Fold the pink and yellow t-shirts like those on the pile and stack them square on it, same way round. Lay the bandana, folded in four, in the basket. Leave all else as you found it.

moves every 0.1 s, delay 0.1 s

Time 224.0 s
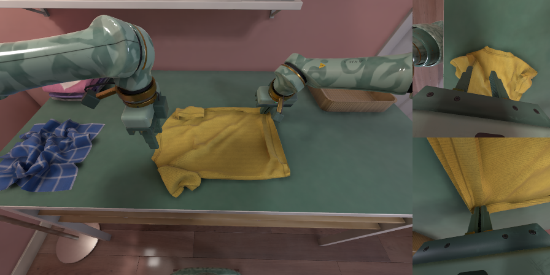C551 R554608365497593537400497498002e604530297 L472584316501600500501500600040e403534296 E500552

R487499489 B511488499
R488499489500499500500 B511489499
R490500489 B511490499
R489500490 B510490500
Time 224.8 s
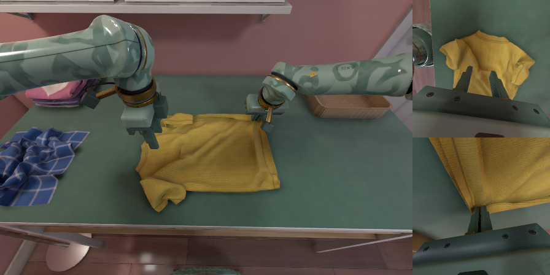C551 R545608356496593537400497497002e601529297 L472584316501600500501500600040e402534296 E500552

R494499494 B506494500
R495499495 B504495500
R497500496 B503497500
R498499497 B502498500
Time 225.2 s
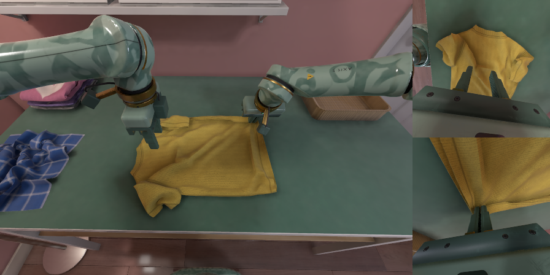C551 R542608354496593537400497497002e600529297 L472584316501600500501500600040e402534295 E500552

hold
hold
hold
hold
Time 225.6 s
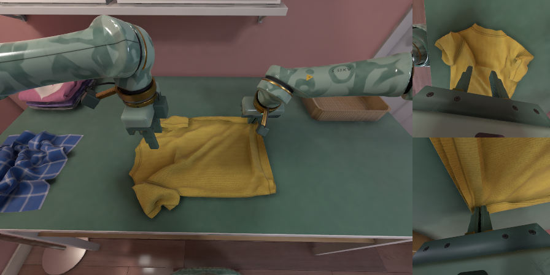C551 R542608354496593537400497497002e600529297 L472584316501600500501500600040e402534295 E500552

hold
L499500501500503500500
L498501503501507501500
L497502506502510501500
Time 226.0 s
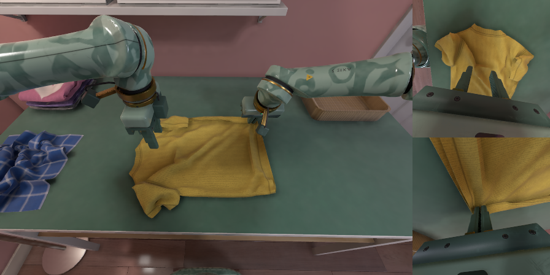C551 R542608354496593537400497497002e600529297 L472585317500600500506500600040e402535295 E500552

L497502508502513501500
L497502508502515501500
L497503508502515501503
L497503508502514501500
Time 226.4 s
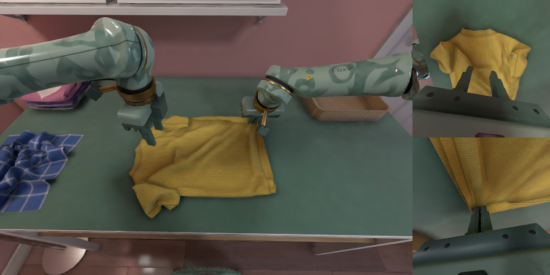C551 R542608354496593537400497497002e600529297 L470586320499600503526497596043e402538295 E500552

L497503508502514502500
L497503508502515501500
L497503508502515501500
L496503508502515501500
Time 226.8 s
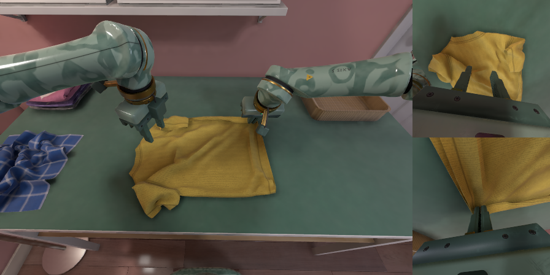C551 R542608354496593537400497497002e600529297 L469587324499600506547496588043e402541295 E500552

L497503508502514501500
L498503507502514501500
L498503507503515502500
L498503508503515502500
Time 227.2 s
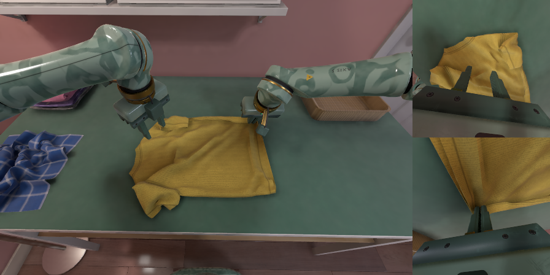C551 R542608354496593537400497497002e600529297 L468589328498600509565494575043e402545295 E500552

L499503508502514501500e501512499
L499503507502514501500e501513499
L498503507502515501500
L499504508502515501500
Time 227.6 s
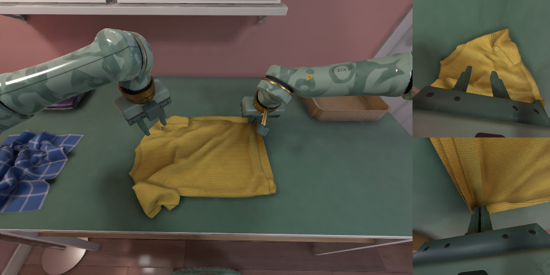C551 R542608354496593537400497497002e600529297 L467590331499599512581493559043e403549294 E500552

L499504508502514501500
L499506510502514502500
L499507512501514502500
L499508513501515503500
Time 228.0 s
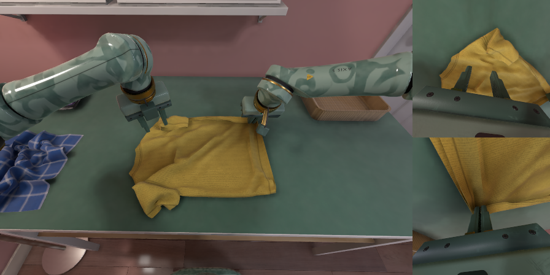C551 R542608354496593537400497497002e600529297 L467593336500599514593495537043e404554294 E500552

L499508512501515503500
L499508512502514502500
L499509512502514502500
L499509512502515502500
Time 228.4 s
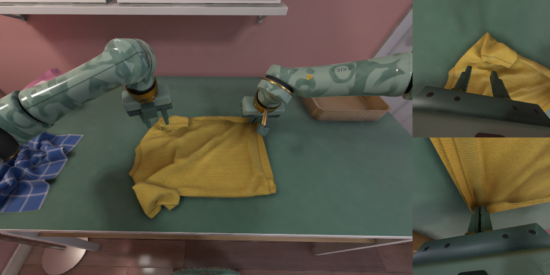C551 R542608354496593537400497497002e600529297 L466597341500599516598497519043e407558294 E500552

L500509511501514502500
L500507509501511502500
L500505506501508502500
L500502503
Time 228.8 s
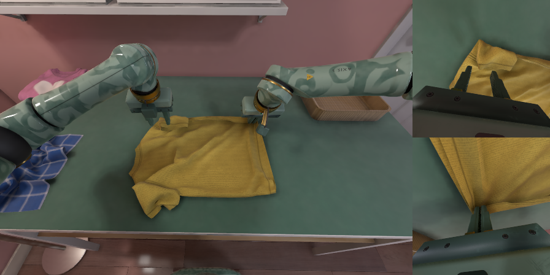C551 R542608354496593537400497497002e600529297 L466600345500599517600500501043e409562294 E500552

L500500501501501500500
hold
hold
L500504500500500500503
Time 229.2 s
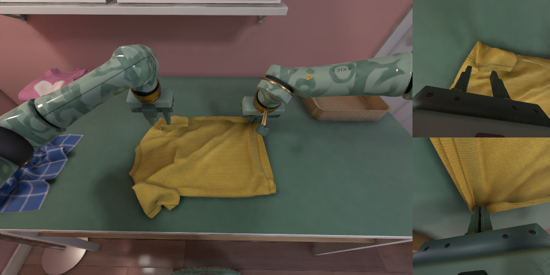C551 R542608354496593537400497497002e600529297 L466600346500598517600500500043e409562294 E500552

L500509501500500500504
L500515503e505513496
L501518504
L502517503
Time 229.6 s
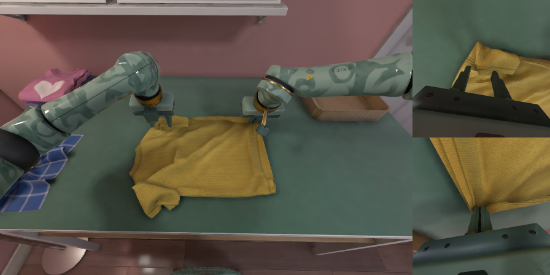C551 R542608354496593537400497497002e600529297 L467608347500599517600500500047e411567293 E500552

L501512502
L500506501
hold
hold
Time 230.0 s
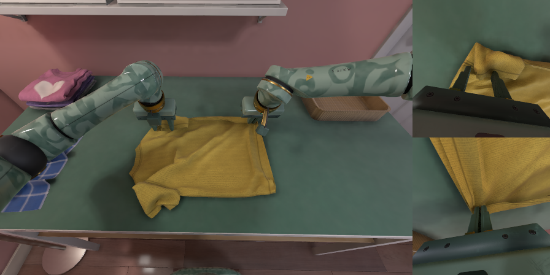C551 R542608354496593537400497497002e600529297 L467610348500598517600500500047e412569293 E500552

hold
L500499500500500500490
L500499500500500500490
L500499500500500500490
L500499499500500500490
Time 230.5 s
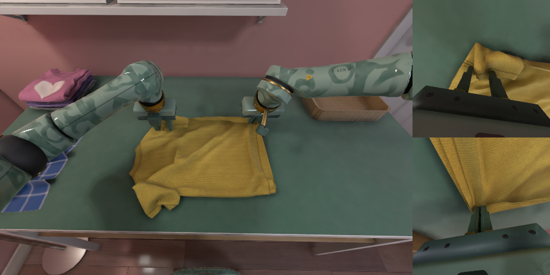C551 R542608354496593537400497497002e600529297 L467610348500598517600500500031e412569293 E500552

L500500499500500500490
hold
L500500500500500500497
hold
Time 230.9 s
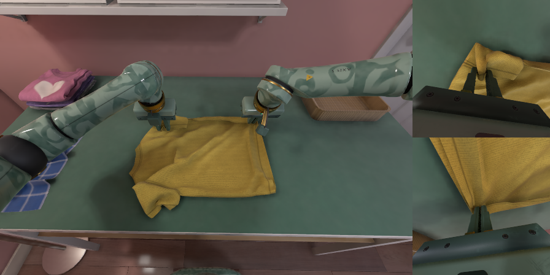C551 R542608354496593537400497497002e600529297 L467611348500599517600500500018e412569293 E500552

hold
L500499499
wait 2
L500499500500500500491
L500499500500500500491
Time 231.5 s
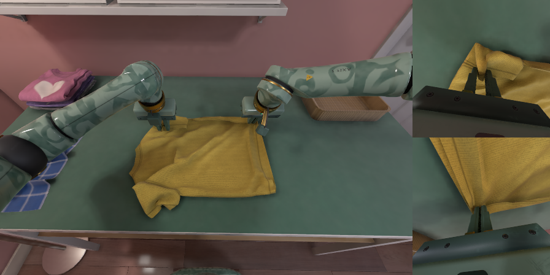C551 R542608354496593537400497497002e600529297 L467610348500599517600500500016e412569293 E500552

L500499499500500500492
hold
hold
L500500500500500500495
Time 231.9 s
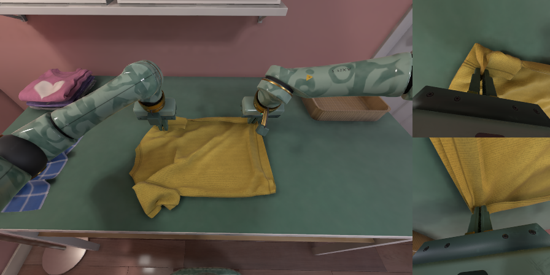C551 R542608354496593537400497497002e600529297 L467610348500599517600500500003e412569293 E500552

hold
hold
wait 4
L500491501502500500500
L500482505505500500500
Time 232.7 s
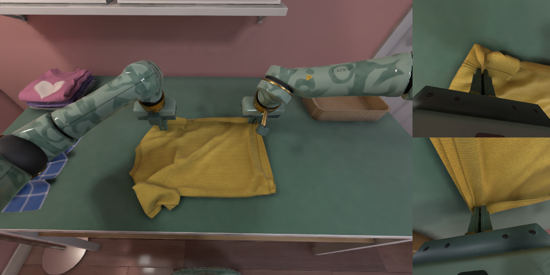C551 R542608354496593537400497497002e600529297 L467609348500598518600500500003e412568293 E500552

L501476515508500500500
L501476524511500500500
L501483526510500500500
L501491521508500500500
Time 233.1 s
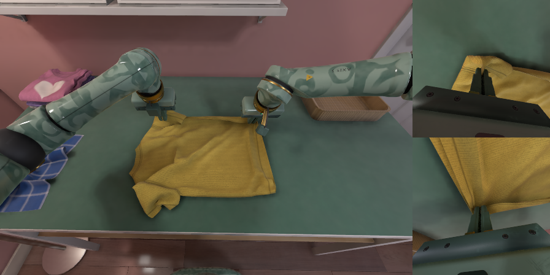C551 R542608354496593537400497497002e600529297 L467601356500596529600500500003e413565295 E500552

L501496512
hold
L500499500
hold
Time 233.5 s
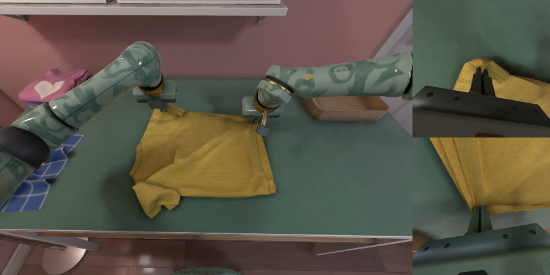C551 R542608354496593537400497497002e600529297 L468600360500594534600500500003e414565295 E500552

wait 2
L500500503
L501502507
L502504511
L504505514
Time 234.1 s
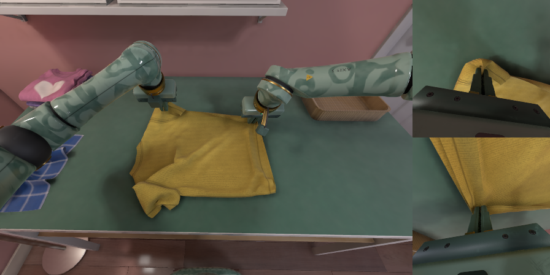C551 R542608354496593537400497497002e600529297 L468600362500594534600500500003e416565296 E500552

L504505515
L504506515
L504507514
L505508513
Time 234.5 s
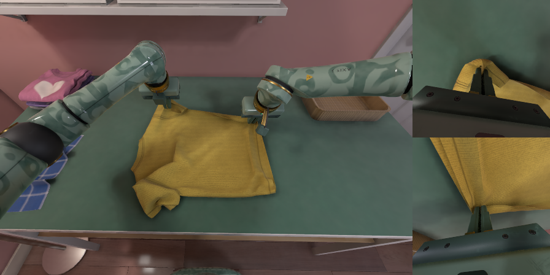C551 R542608354496593537400497497002e600529297 L469603369500594534600500500003e422565298 E500552

L504506511
L503504507
L502502503
hold
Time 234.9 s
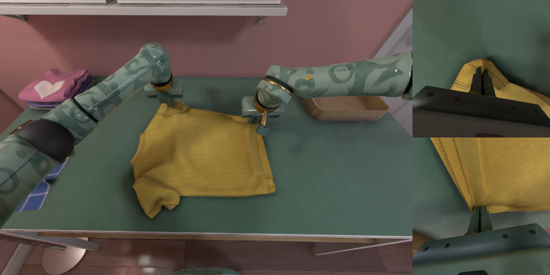C551 R542608354496593537400497497002e600529297 L471606373500594534600500500003e425565299 E500552

hold
hold
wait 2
R500498500500501499500 L500495497
R500497500 L500489493
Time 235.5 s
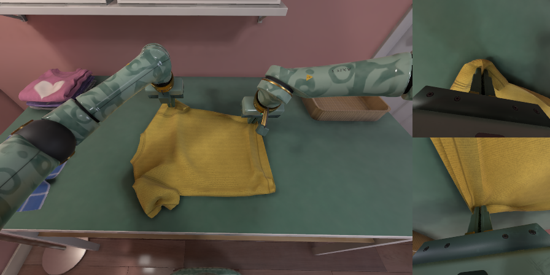C551 R542608354496593537400497498002e600529297 L471606373500594534600500500003e425565299 E500552

R501495500500501498500 L500484487
R501495500501502498500 L501482482
R501494498 L501482479
R501495496501500499500 L501482478
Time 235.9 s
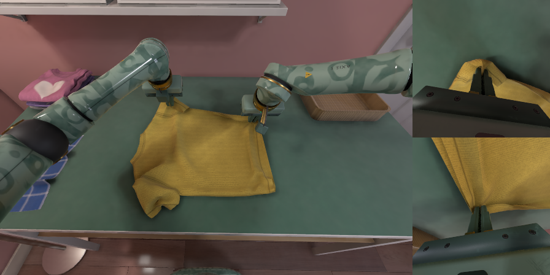C551 R542606354499593538400499500002e599527298 L471599367500594535600500500003e420564298 E500552

R502495494501500499500 L500485477
R501496493 L501488475
R501497493501500500500 L501493473
R501497493502500500500 L501496472500500500500
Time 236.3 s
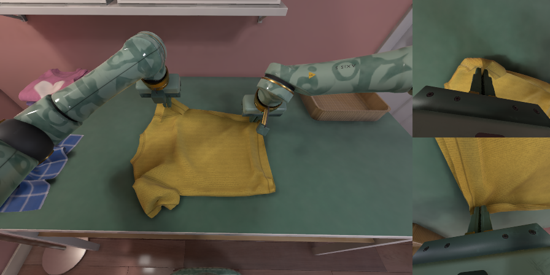C551 R543605352500592539400500500002e601526297 L472593357500594535600500500003e414562297 E500552

R501498492502500500500 L501498472e489503494
R500498492502500500500 L501499472500500500500
R500499492502500500500 L501501472
R500500493502500500500 L500502472500500501500
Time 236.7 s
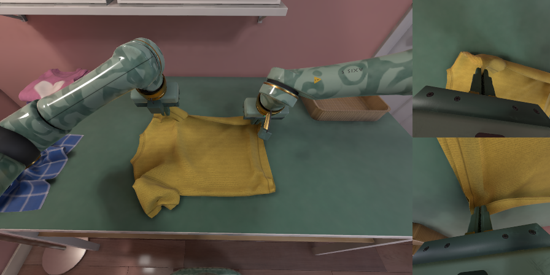C551 R543604349500591542400500500002e603525296 L472593346500593536600500501003e409563294 E500552

R501501493502500500500 L500504473501500500500
R501502493502500500500 L501508474
R501502494502500500500 L500511474
R500503494502500500500 L500512475500500501500
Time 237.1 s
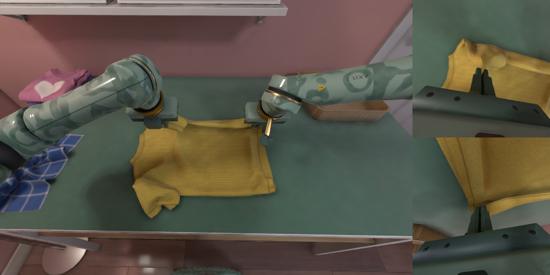C551 R543605346499590544400500499002e604526295 L472595334500593537600500501003e405564291 E500552

R500503494 L500513476501500500500
R500503494501500499500 L500513477501500500500
R500503495501501499500 L500512482
R500502496501500500500 L500509488501500500500
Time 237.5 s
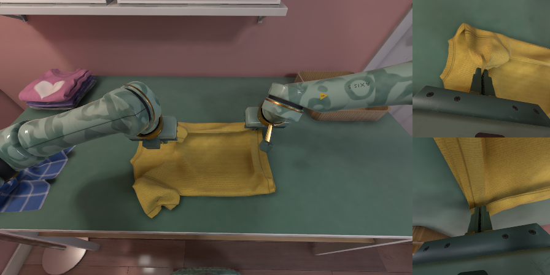C551 R543606343500589546400500500002e604526295 L472601324500592539600500501003e403567288 E500552

R500501498 L501505493
hold
hold
hold
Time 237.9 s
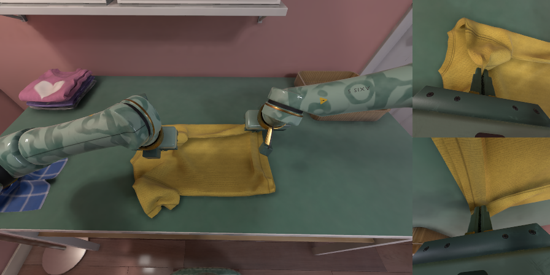C551 R543607343500588547400500499002e605527295 L472603322500592539600500501003e402568288 E500552

hold
hold
R501500499
hold
hold
R500499500
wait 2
R500500497502501500500 L500502497
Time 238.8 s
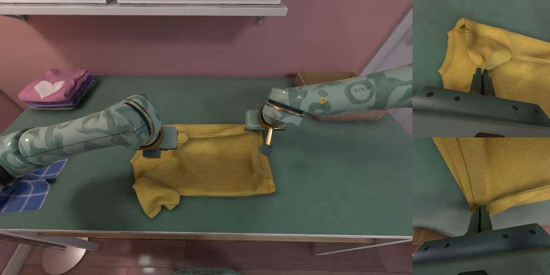C551 R543607343500588547400500499002e605527294 L472603322500592539600500501003e402568288 E500552

R500501494503501500500 L500505495
R500502491504500499500 L499507492500501500500
R500502489505500499500 L500508491e499509495
R499502490505500500500 L500507491e500508496
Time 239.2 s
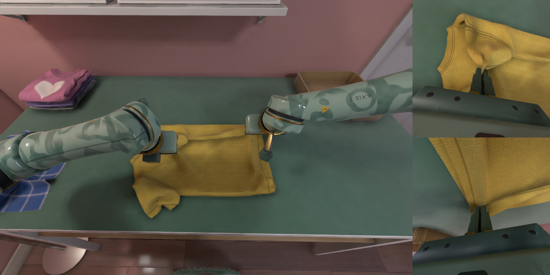C551 R543607340500586552400501500002e606527294 L472606319500592539600500500003e402570286 E500552

R499501493504500500500 L500505493e500505497
R500500496502500500500 L500503496
hold
hold
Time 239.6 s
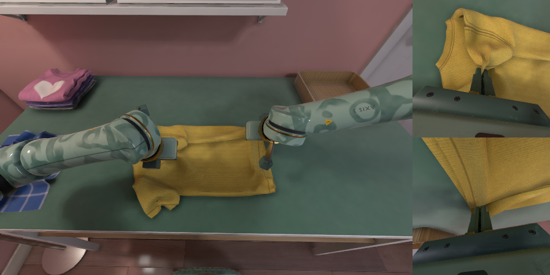C551 R543608338500584555400500500002e606528294 L472607318500592539600500500003e402572285 E500552

hold
hold
R500500499500500500521 L500499500500500501521
hold
hold
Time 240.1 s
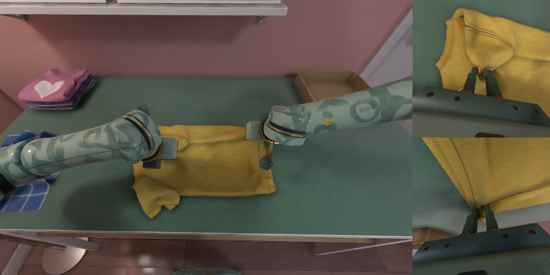C551 R543608338500584555400500500023e606528294 L472607318499592539600501500024e402571285 E500552

R500499500
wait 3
R500499492500500500503 L500499492500500499500
R500499484500501500504 L501497484499499499503
R500497482498504502500 L500495482498496498500
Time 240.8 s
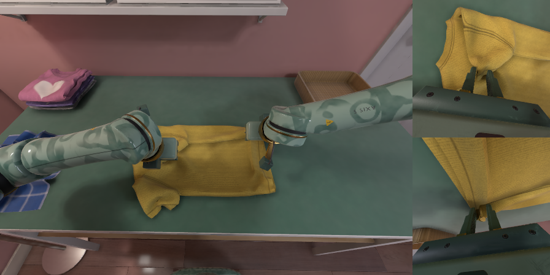C551 R543608335500584555400500500027e606528293 L472607315500592539600500500024e401571285 E500552

R500495484495507504500 L500493485497492497505
R501493486493509505500 L499491488495489496500
R502490487493511506503 L499489489494488496500
R502487488493512506500 L498487490494488496500
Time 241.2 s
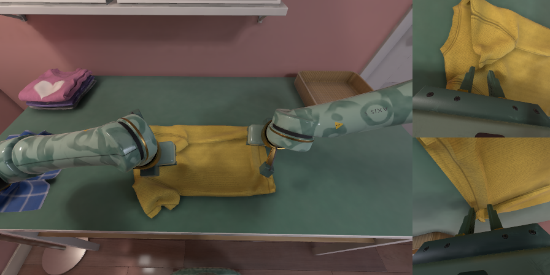C551 R544605328501588547401494514030e609526292 L472603309500594533599495515029e401566288 E500552

R502487489493512506500 L498486491495488496503
R502488490493512506500 L498487492495488496500
R502489491494512506500 L498490494495488496500
R502492493495512505500 L498493496496488497500
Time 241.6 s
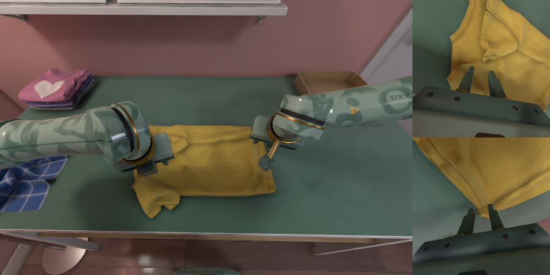C551 R544600325501592539405488530030e612525290 L471598306500596527595491531032e400559290 E500552

R501495495496513504503 L499495497497488498500
R501496496496514503500 L499496497497488498500
R501496496496514503500 L498497497497488498503
R501496496496514504500 L498497497498489498500e499496500
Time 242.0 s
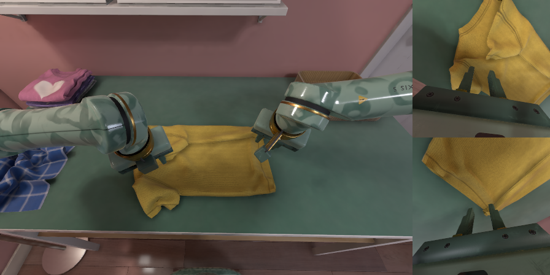C551 R545598323502594533414485549033e612525289 L470596305499597522587490548034e399554291 E500552

R501496496496514504500 L498496497498489498500
R502496496497514503500 L498496497497488498500
R501497496496513503500 L497496498497488498500
R501496496496513503500 L497497498497489498500
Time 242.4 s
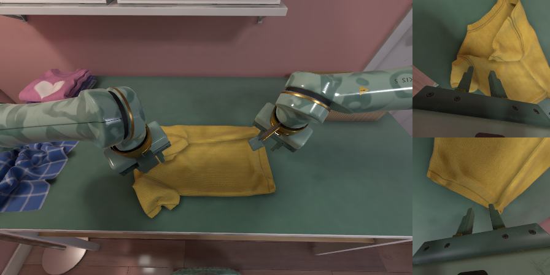C551 R546596321504596527427484567033e612526289 L469595304498598518577489563035e398552291 E500552

R501496496496514503503 L498497497497489498500
R501496496497514504500 L498497497498488498500
R501496496497514504500 L498496498498488498500
R502496496496514503500 L497496498497489498500
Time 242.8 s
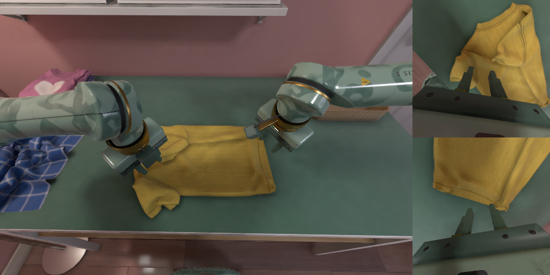C551 R546595320504598521444485581036e613527289 L468594303498599515564490576035e397549291 E500552

R502496496496514503500 L497497498497489498503
R501497496497514504500 L497497498498488498500
R501497496497513504500 L497497497498488498500
R501496496496513503500 L497497497497488498500
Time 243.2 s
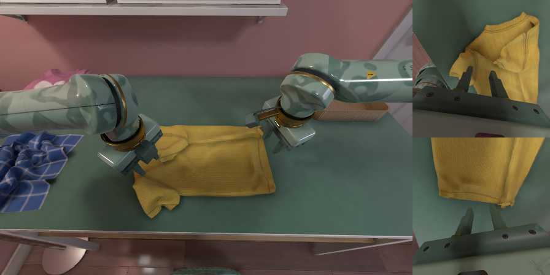C551 R547593318502599515463487592036e614528288 L467592302499599511550491586038e395547290 E500552

R501496496496513503500 L497497498497489498500
R500497497497511503500 L498497499498491499500e498500499
R501498498498508502500 L499498499499494499500
R501498499499504501500 L499499499499497499500
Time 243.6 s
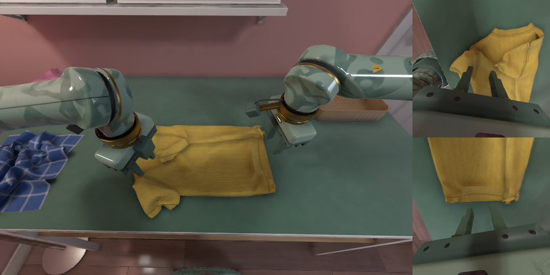C551 R547592317500600509480491598036e615529287 L466591302500600507536493593038e394546289 E500552

R500499499
L500500499
hold
hold
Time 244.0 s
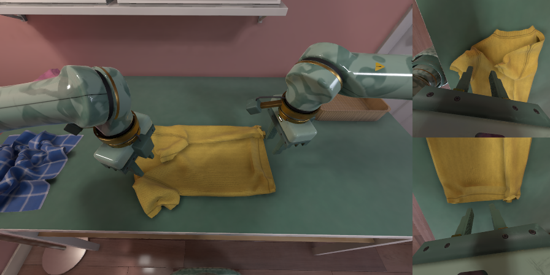C551 R547592317500600509482491598036e615529287 L466591301501600506534494594038e394546289 E500552

hold
hold
L501499499
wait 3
B496500500
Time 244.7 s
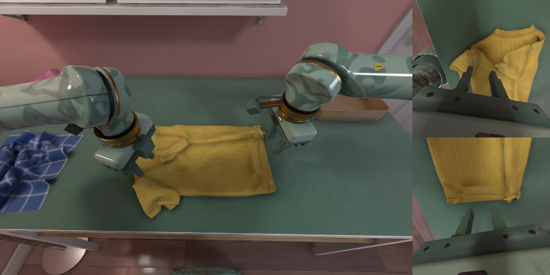C551 R547592317500600509482491598036e615529287 L466591301501600506534494594038e394546289 E500552

B484499500
L500499498 B468498500
B457498499
B454498499
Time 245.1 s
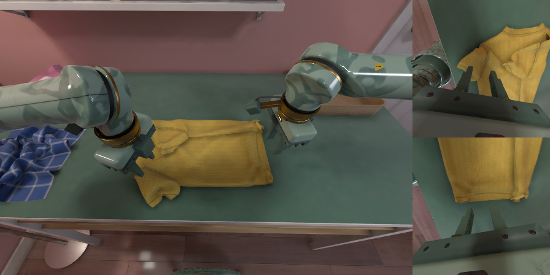C551 R547592317500600509482491598036e615529291 L466591302501600507534494594038e394546292 E500552

B459498500
B471498500
hold
hold
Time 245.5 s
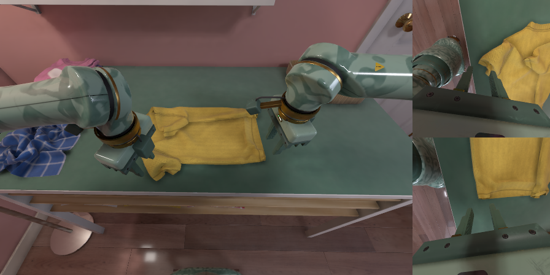C551 R547592317500600509482491598036e615529288 L466591302501600507534493594038e394546290 E500552

hold
hold
hold
hold
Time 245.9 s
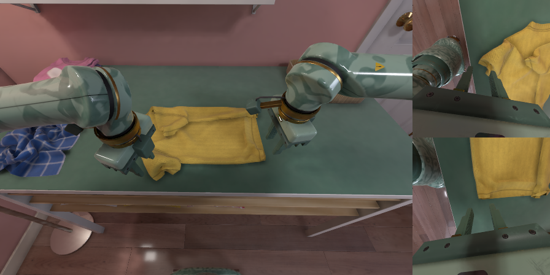C551 R547592317500600509482491598036e615529288 L466591302501600507534494594038e394546290 E500552

hold
hold
hold
R499503500499501500500 L500503500500498500500
